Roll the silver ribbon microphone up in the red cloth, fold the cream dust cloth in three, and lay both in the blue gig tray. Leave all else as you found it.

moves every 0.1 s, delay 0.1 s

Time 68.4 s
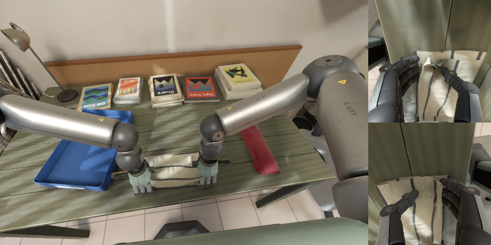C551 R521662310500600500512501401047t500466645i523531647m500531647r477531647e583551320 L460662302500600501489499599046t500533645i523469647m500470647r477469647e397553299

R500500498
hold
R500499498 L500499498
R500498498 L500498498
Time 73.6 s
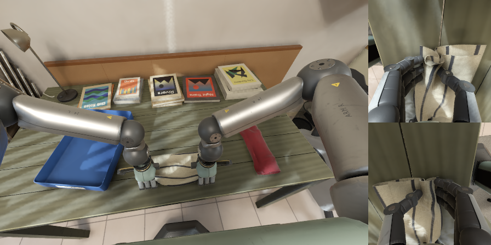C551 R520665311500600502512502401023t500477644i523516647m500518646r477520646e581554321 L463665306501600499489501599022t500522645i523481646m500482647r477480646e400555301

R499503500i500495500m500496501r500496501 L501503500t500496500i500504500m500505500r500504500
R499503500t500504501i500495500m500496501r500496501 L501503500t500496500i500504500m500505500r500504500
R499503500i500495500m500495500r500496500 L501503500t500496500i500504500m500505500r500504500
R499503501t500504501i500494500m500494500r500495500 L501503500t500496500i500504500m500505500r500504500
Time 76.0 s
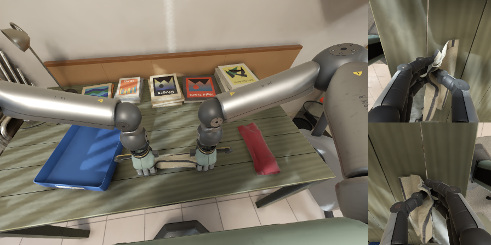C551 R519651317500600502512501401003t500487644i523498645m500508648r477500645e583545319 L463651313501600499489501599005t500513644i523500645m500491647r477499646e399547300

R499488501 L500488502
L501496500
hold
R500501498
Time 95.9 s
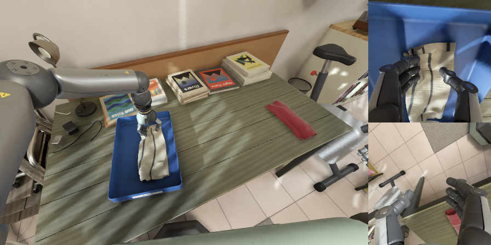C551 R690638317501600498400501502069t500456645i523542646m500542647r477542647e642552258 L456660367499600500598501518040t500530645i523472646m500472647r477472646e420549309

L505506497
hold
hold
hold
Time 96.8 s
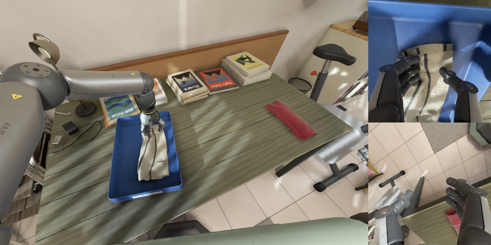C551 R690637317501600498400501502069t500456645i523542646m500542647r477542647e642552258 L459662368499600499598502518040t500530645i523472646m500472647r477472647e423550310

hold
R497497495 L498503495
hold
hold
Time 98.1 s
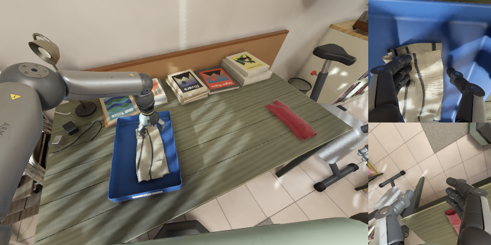C551 R690637317501600498400501502069t500456645i523542646m500542647r477542647e642552258 L457662367499600499598502517075t500547645i523455647m500454647r477447645e421550309

L495503495r500498500
L494503495r500500501
L494503496r500502501
L494503496r500503501
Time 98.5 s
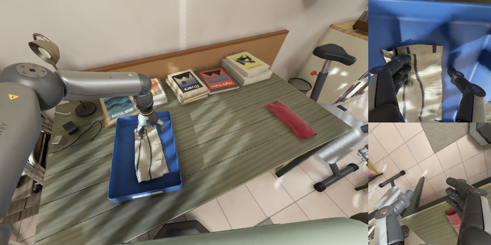C551 R690638317501600498400501502069t500456645i523542646m500542647r477542647e642552258 L456662367498600499598502517077t500548645i523454646m500453647r477446646e420550309

L494503496r500504501
L495503495500500500500r500504501
L496503495r500504501
Lr500504501
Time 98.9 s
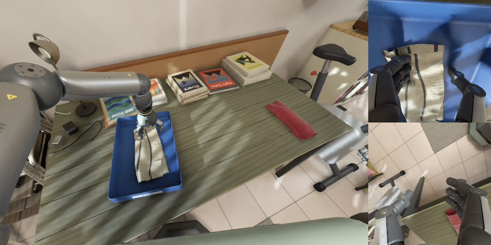C551 R690637317501600498400501502069t500456645i523542646m500542647r477542647e642552258 L455662367498600499598502517077t500548645i523454646m500454647r477450646e420550309

Lr500504501
hold
L497501496500500500500r500504500
L498499496
L499495497500499498500r500504500
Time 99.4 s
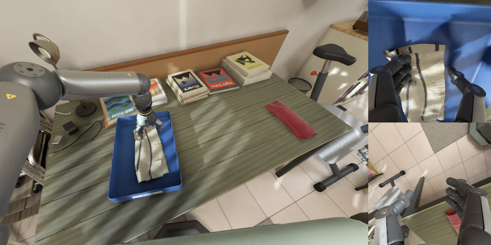C551 R690637317501600498400501502069t500456645i523542646m500542647r477542647e642552258 L455662366497600499599503517077t500548645i523454646m500454647r477454647e420549309

L498488497501499498500
L498483496501500498500r500501500
L498485496r500498500
L498490496
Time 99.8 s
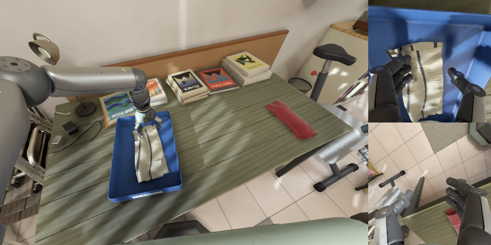C551 R690637316501600498400501502069t500456645i523542646m500542647r477542647e642552258 L455656367500600501598500517077t500548645i523454646m500454647r477456647e417546308

hold
hold
hold
L498501496
hold
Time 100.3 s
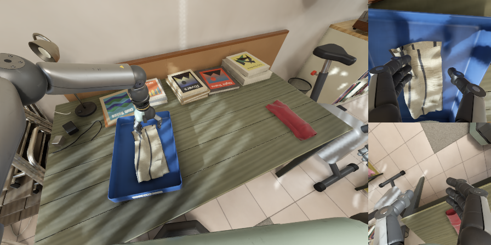C551 R690637316501600498400501502069t500456645i523542646m500542647r477542647e642552258 L455654367500600500598500517077t500548645i523454646m500454647r477454647e416545307

hold
L496503496t500497500i500504500m500503500r500503500
L493504495t500495500i500505500m500505500r500505500
L490506494500499501500i500505500
L488507493m500504500r500504500
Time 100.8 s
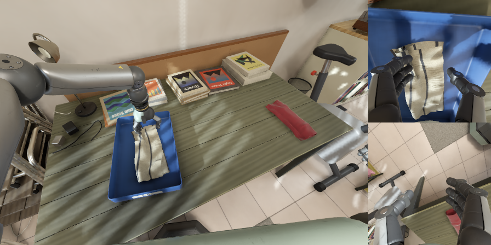C551 R690637316501600498400501502069t500456645i523542646m500542647r477542647e642552258 L453655366500600500598500518070t500545645i523458646m500457647r477458647e414545307

L488508493499500502500t500499500i500501500m500501500r500501500
L488507494t500494500i500504500m500503500r500503500
L490506494t500498500i500501500m500501500r500501500
L492504495500499501500t500495500i500503500m500503500r500503500
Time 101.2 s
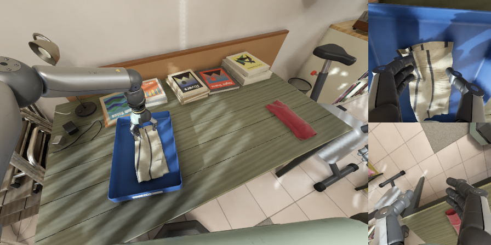C551 R690638316501600498400501502069t500456645i523542646m500542647r477542647e642552258 L449657365498600500598502518065t500542645i523460646m500460647r477460647e413546307

L495503496t500500499i500499500m500501500r500500499
Lt500501500m500500499r500499500
Lt500501500m500499500r500499500
hold
L498502496
L498509496499501500500
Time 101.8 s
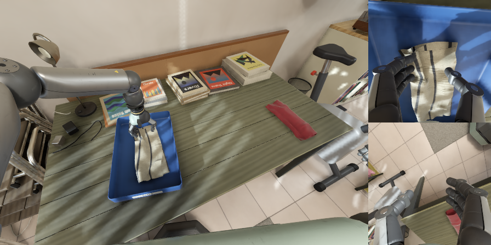C551 R690637316501600498400501502069t500456645i523542646m500542647r477542647e642552258 L447658364497600500598503518064t500541645i523460646m500460647r477460646e412546306

L498516497
L498515497
L498508496
L498504496
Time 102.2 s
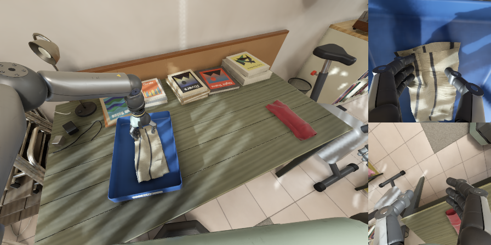C551 R690637316501600498400501502069t500456645i523542646m500542647r477542647e642552258 L447662365498600499598503517064t500541645i523460646m500460647r477460646e413549307

hold
hold
hold
L498504496499500501500i500499501
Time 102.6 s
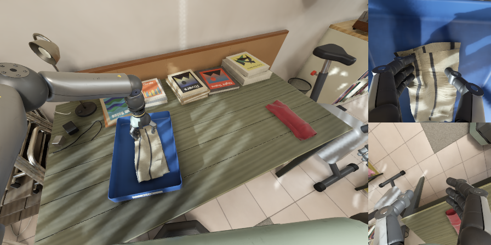C551 R690638317501600498400501502069t500456645i523542646m500542647r477542647e642552259 L447663365497600500598503517064t500541645i523460646m500460647r477460646e413549307

L498504495499500502500m500501500
L498503495499500502500
hold
R497497495
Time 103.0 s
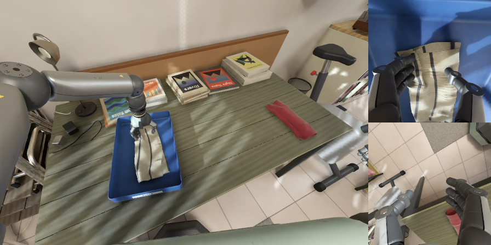C551 R690638317501600498400501502069t500456645i523542646m500542647r477542647e642552259 L447663365495600499598505517064t500541645i523460647m500460647r477460646e415549308

Lt500501500
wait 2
L499504496t500504500i500495500m500496500r500497500
L501504496t500509500i500491500m500493500r500493500
L502504496t500514500i500486500m500490500r500490500
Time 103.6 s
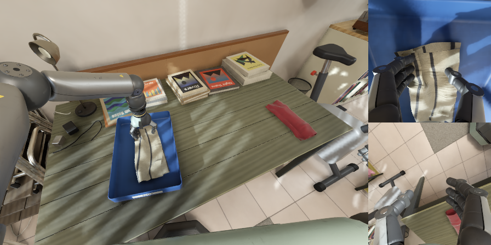C551 R690637316501600498400501502069t500456645i523542646m500542647r477542647e642552258 L447663365495600499598505517065t500542645i523460647m500460647r477460646e415549308

L503504496t500518500i500483499m500489500r500489500
L503504496t500518499i500486499m500491500r500491500
L503504497t500515499i500496500
L503503497i500502500
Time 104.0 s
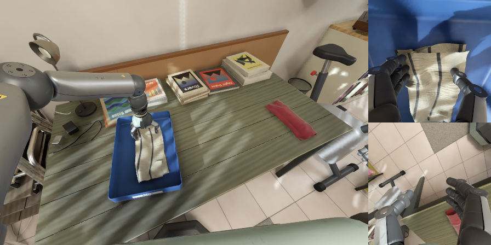C551 R690637317501600498400501502069t500456645i523542646m500542647r477542647e642552258 L449663365496600499598504517095t500559645i523441646m500447647r477447647e416549308

L503503496i500504500
L503504496t500502499i500503500
L502504496t500499500
L502504496t500497500
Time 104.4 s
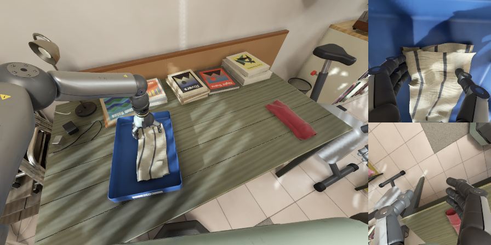C551 R690637316501600498400501502069t500456645i523542646m500542647r477542647e642552258 L451663365496600499598504517102t500565644i523444646m500446647r477445647e417550308

L503504496t500496501
L502504496t500496501
Lt500496501
Lt500496501
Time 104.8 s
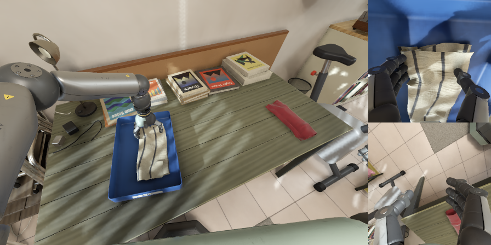C551 R690637317501600498400501502069t500456645i523542646m500542647r477542647e642552258 L453663366496600499598504517097t500561644i523445646m500446647r477445647e419550309

Lt500496501
Lt500495501
L498500496500500500500
L497496496499499501500t500495501
L498489494499499501500
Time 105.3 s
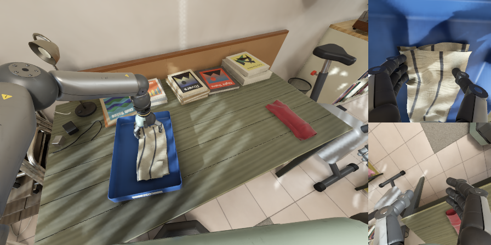C551 R690637316501600498400501502069t500456645i523542646m500542647r477542647e642552258 L453662366496600499598504517093t500556645i523445646m500446647r477445647e418549308

L500480491500499499500t500499500
L500478484500499498500t500498500i500504500m500503500r500503500
L501482473500500498500t500495500i500507500m500506500r500507500
L502486464t500492500i500510500m500509500r500510500
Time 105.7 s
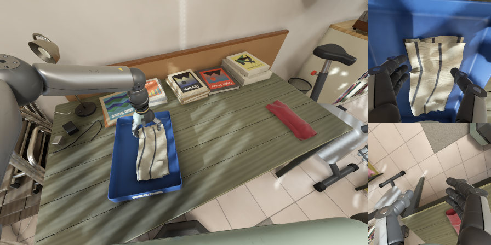C551 R690637316501600498400501502069t500456645i523542646m500542647r477542647e642552258 L453654361498600500598502518090t500555645i523447646m500447647r477447647e414545307

L503490458t500490500i500511500m500511500r500511500
L505492454i500505500m500505500r500505500
L505492454t500494500i500505500m500505500r500505500
L505492456t500505500i500501500m500501500r500501500
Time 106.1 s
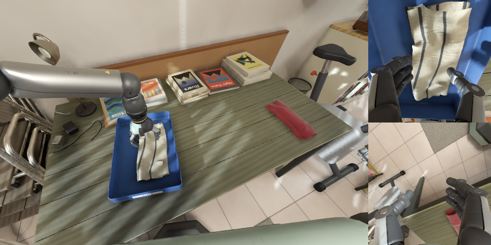C551 R690637316501600498400501502069t500456645i523542646m500542647r477542647e642552258 L456649344499600500598501518072t500546645i523456646m500456647r477457647e404540302

L505493456500500500500t500499500i500505500m500504500r500505500
L504494462t500501499i500502500m500502500r500502500
L502496473t500496499m500502500
L501498484t500496500
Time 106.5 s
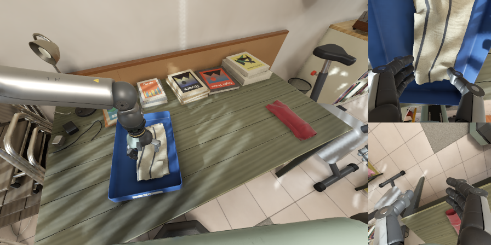C551 R690637317501600498400501502069t500456645i523542646m500542647r477542647e642552259 L458646327499600500598501518069t500546645i523460646m500459647r477460647e398538299

Lt500497500i500502500m500502500r500502500
Lt500491500i500505500m500506500r500505500
Lt500499500i500501500m500501500r500501500
Lt500499500i500499500m500499500r500498500
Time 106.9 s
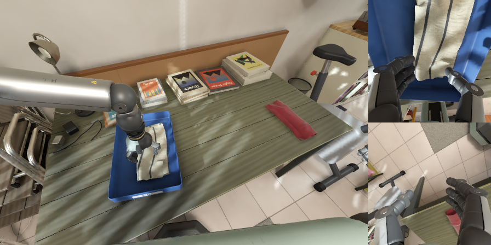C551 R690637317501600498400501502069t500456645i523542646m500542647r477542647e642552258 L458645325499600500598501518061t500541645i523462646m500462647r477463647e398538298

L500503495500500502500t500502500e514503508
L500507489499500505500r500498500e519502511
L501513481498500509500i500499500
L502520472498500513500
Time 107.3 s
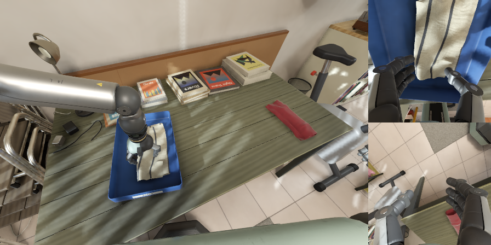C551 R690637317501600498400501502069t500456645i523542646m500542647r477542647e642552258 L458648321492600498598508518063t500541645i523461646m500461647r477460647e403538302

L503523471498500514500e547515521
L503524476498500513500e547512518
L501520485498500509500e537510512
L500515493e521510506
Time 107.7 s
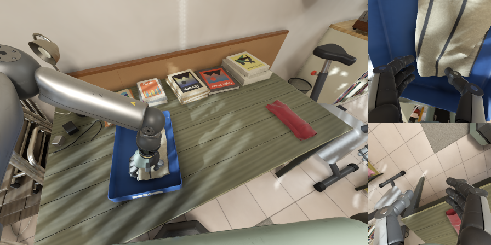C551 R689638316501600498400501502069t500456645i523542646m500542647r477542647e642552258 L459657312474596495595527517063t500542645i523460646m500461647r477460647e420541308

L500510497500500501500
hold
hold
hold
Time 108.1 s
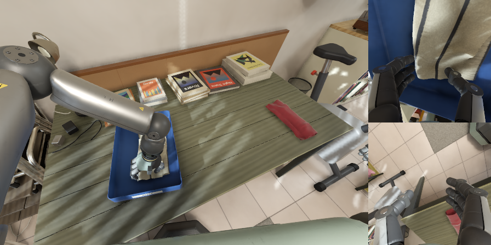C551 R690637317501600498400501502069t500456645i523542646m500542647r477542647e642552258 L459659311473596495595528517063t500542645i523460646m500461647r477460647e423542309

hold
L499501498
L499502498
hold
L499502498
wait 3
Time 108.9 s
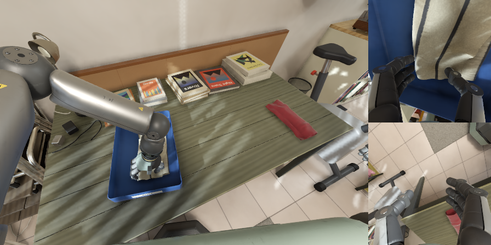C551 R689637317501600498400501502069t500456645i523542646m500542647r477542647e642552258 L459659312473596495595527517063t500542645i523460646m500461647r477460647e422542309

L501503498500500499500
L503503498500500497500
L505503498501500496500
L505504499501500496500t500502500
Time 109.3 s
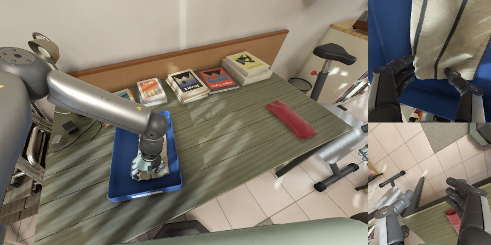C551 R689637317501600498400501502069t500456645i523542646m500542647r477542647e642552258 L460659312476597495596524517062t500540645i523460646m500461647r477460647e421542309

L504504499501500495500
L503503499501500494500t500503500
L503503499501500494500
L502503499501500494500t500504500
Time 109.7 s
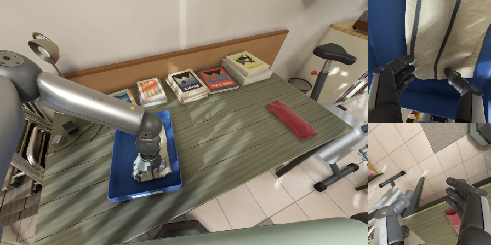C551 R690637317501600498400501502069t500456645i523542646m500542647r477542647e642552258 L462660312485599497597516517062t500541645i523460646m500461647r477460647e416543307

L502503499501500494500
L501503498501500495500
L500503498501500495500
L500503498501499494500t500501501
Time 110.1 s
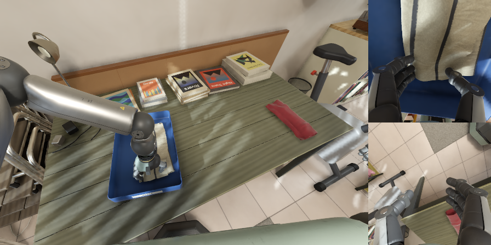C551 R690637317501600498400501502069t500456645i523542646m500542647r477542647e642552258 L463661312493600498598507517065t500543645i523460646m500461647r477460647e410544306

hold
L500501498501500499500
L500501498
Lt500499500
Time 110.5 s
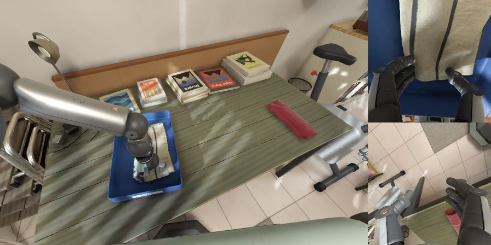C551 R690637317501600498400501502069t500456645i523542646m500542647r477542647e642552258 L463662312498600500598502518065t500543645i523460646m500461647r477460647e406545304

Lt500502500i500497500m500497500r500497500
L498502498t500506500i500494500m500493500r500494500
L497502498t500508500i500493500m500493500r500493500
L497502498t500508500
